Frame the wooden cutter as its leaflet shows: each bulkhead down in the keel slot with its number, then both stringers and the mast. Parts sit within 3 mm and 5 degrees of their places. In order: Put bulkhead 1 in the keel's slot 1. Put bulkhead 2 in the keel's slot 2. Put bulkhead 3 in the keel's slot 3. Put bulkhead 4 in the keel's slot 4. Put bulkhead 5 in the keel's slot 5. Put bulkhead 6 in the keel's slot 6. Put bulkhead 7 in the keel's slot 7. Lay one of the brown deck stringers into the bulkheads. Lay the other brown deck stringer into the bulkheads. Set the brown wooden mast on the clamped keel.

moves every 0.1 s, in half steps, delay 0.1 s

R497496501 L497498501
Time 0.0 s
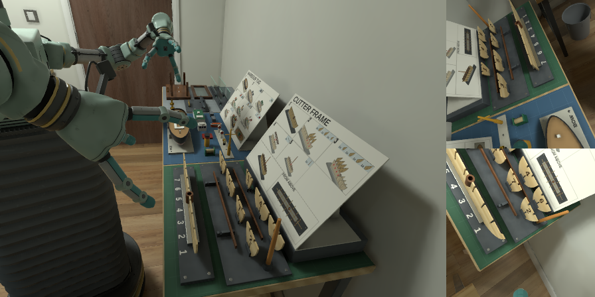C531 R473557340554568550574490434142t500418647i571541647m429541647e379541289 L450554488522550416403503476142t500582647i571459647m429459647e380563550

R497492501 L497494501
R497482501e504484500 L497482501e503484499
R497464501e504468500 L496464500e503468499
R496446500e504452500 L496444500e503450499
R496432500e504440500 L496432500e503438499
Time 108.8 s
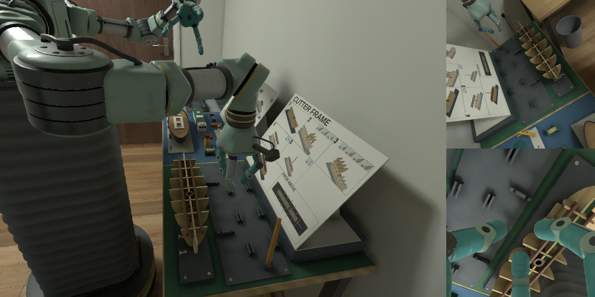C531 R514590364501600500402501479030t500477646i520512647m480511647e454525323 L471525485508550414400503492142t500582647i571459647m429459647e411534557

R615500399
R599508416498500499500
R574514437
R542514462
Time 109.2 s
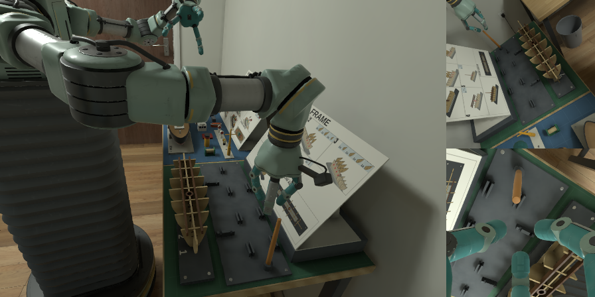C531 R532590349500600501402500479030t500477646i520512647m480511647e462526331 L471525485508550414400503492142t500582647i571459647m429459647e411534557

R519508483
hold
hold
hold
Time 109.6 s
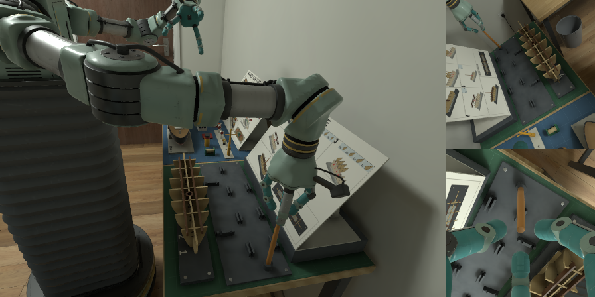C531 R536592345500600500402500479030t500477646i520512647m480511647e465528336 L471525485508550414400503492142t500582647i571459647m429459647e411534557

R496496503500500500500
hold
hold
R496506500
R496518500
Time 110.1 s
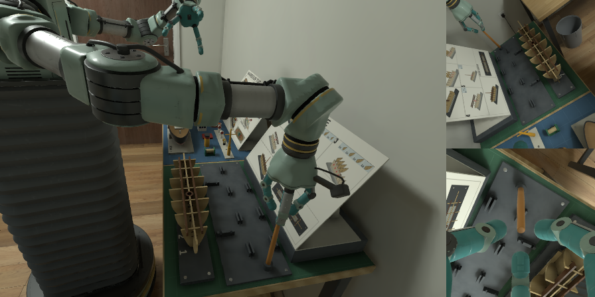C531 R536592346500600500402500479030t500477646i520512647m480511647e465528336 L471525485508550414400503492142t500582647i571459647m429459647e411534557

R496540500
R497556501
R496568503
R496570503
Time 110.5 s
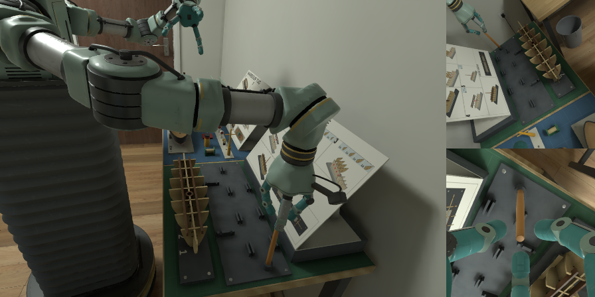C531 R536597345500600500402500479030t500477646i520512647m480511647e466530337 L471525485508550414400503492142t500582647i571459647m429459647e411534557

R495560502
R496546500t500503500i496497500m504498500
R496528500t500504500
Ri495497500m504498500
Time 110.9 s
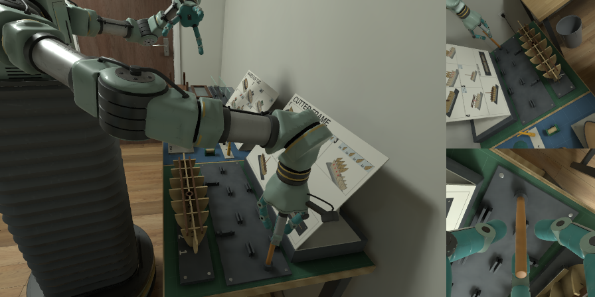C531 R536608345500600500402500479029t500477646i519511647m481511647e466535339 L471525485508550414400503492142t500582647i571459647m429459647e411534557

Rt500504501i495497500m504497500
Rt500504501i495497500m504497500
R496496503t500504500i495497500m504497500
Rt500506500i495497500m505498500
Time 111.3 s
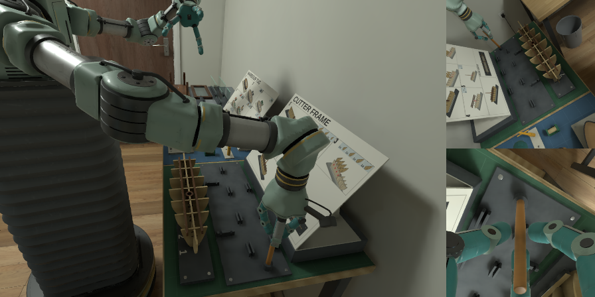C531 R536610345500600500402500479017t500482647i514508647m485508647e466536340 L471525485508550414400503492142t500582647i571459647m429459647e411534557

Rt500506500i495497500m505498500
Rt500505500i495497500m505498500
Rt500501499i498499499m502499499
Rt500506496i491495494m508495495
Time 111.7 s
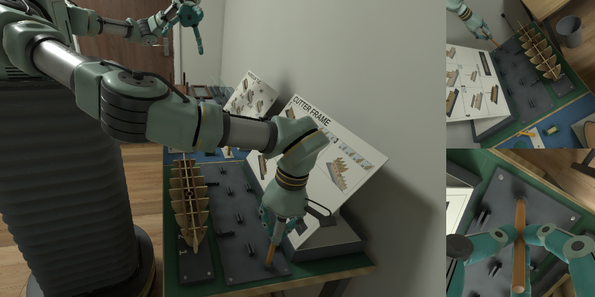C531 R536610345500600500402500479008t500488648i509505648m489507648e466536340 L471525485508550414400503492142t500582647i571459647m429459647e411534557

Rt500511493i485492489m514491490
R496494500t500515492i482490487m518489488
R495478502t500514493
R495458502i484491489m517490489
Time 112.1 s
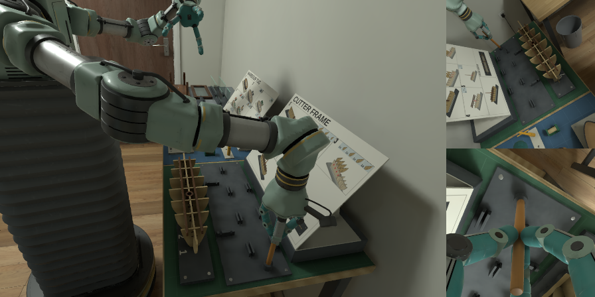C531 R536610345500600500402500479005t500489646i508504646m490506646e466536340 L471525485508550414400503492142t500582647i571459647m429459647e411534557

R496424503
R490396507
R469374523
R441370541e468436445
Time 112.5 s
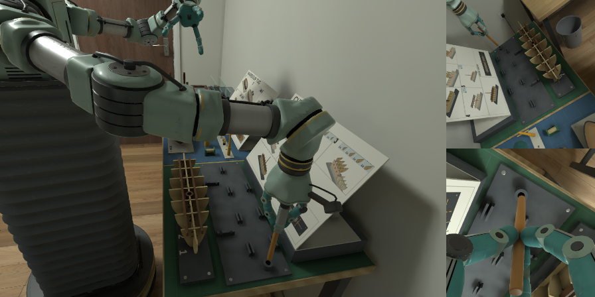C531 R536599346500600500402500479005t500489646i508505646m490506646e466532338 L471525485508550414400503492142t500582647i571459647m429459647e411534557

R407388567
R381416584
R364450597
R356474605
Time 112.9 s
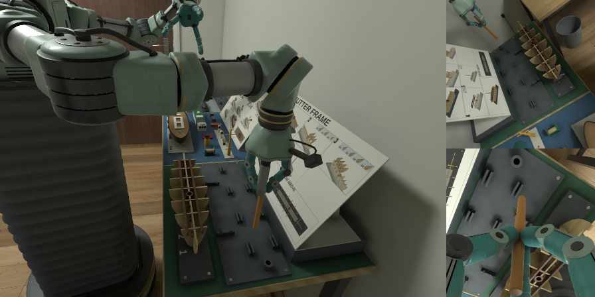C531 R523583355501600500402501479005t500489646i508505646m490506646e459523327 L471525485508550414400503492142t500582647i571459647m429459647e411534557

R353490606
R352496608
R353502606
R360508600
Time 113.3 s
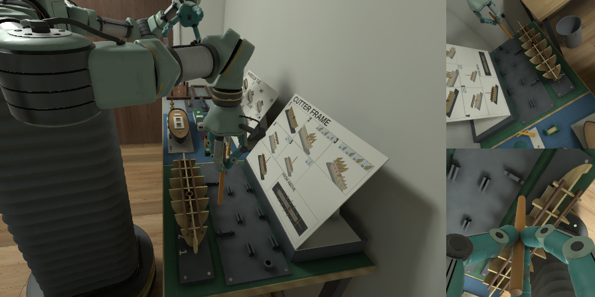C531 R501581371501600499402501479005t500489646i508505646m490506646e452521320 L471525485508550414400503492142t500582647i571459647m429459647e411534557

R385520581
R417528559
R453526535
hold
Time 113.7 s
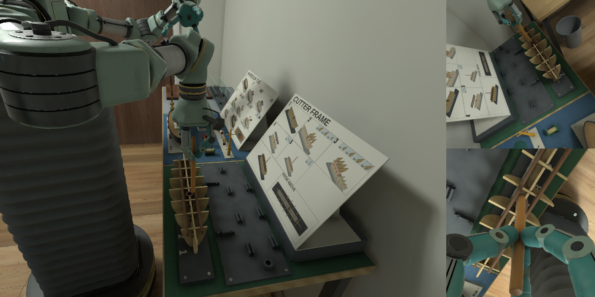C531 R484584383501600500402501479005t500489646i508505646m490506646e452522320 L471525485508550414400503492142t500582647i571459647m429459647e411534557

hold
R495500502
hold
hold
hold
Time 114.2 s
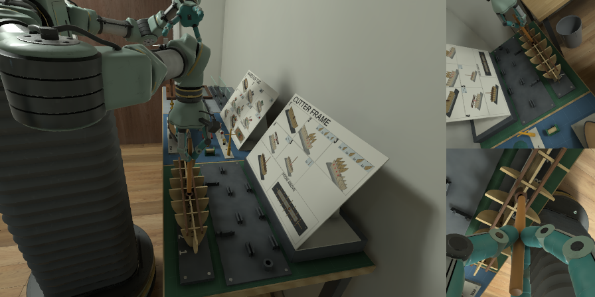C531 R483585384500600500402500479005t500489646i508505646m490506646e452523321 L471525485508550414400503492142t500582647i571459647m429459647e411534557

R498500504
R498504504i485491490m517489488
R498506504
R498506504
R497506501
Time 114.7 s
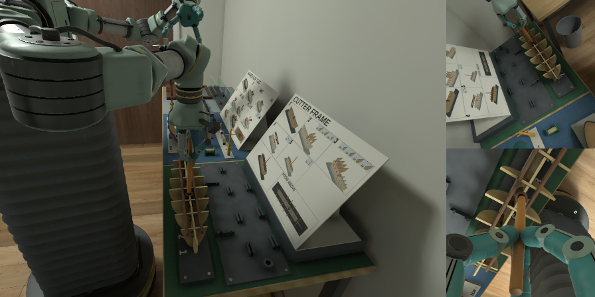C531 R483586385500600500402500479005t500489646i508504646m490506646e453523321 L471525485508550414400503492142t500582647i571459647m429459647e411534557

R497506501
R497506501
R497508501
R497510501
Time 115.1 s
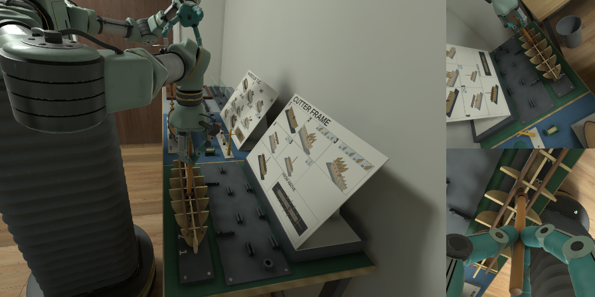C531 R483588385500600500402500479005t500489646i508504646m491506646e453524321 L471525485508550414400503492142t500582647i571459647m429459647e411534557

R497512501
hold
hold
hold
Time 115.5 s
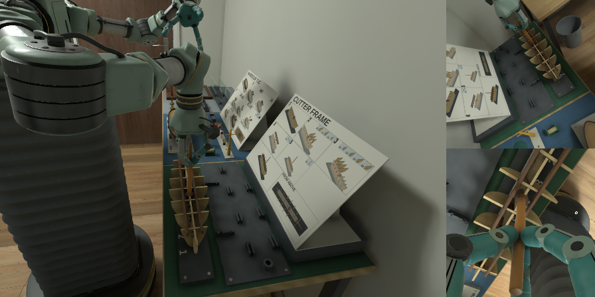C531 R483590385500600500402500479005t500489646i508504646m491506646e453525321 L471525485508550414400503492142t500582647i571459647m429459647e411534557

hold
hold
hold
hold
R495496502
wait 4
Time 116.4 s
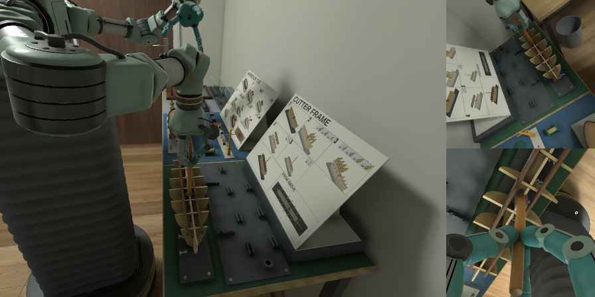C531 R483590385500600500402500479005t500489646i508504646m490506646e453525321 L471525485508550414400503492142t500582647i571459647m429459647e411534557

R495506497503500499500
R494514495504500497500
R494520495
R495520497504500497500
R496514500m516488488
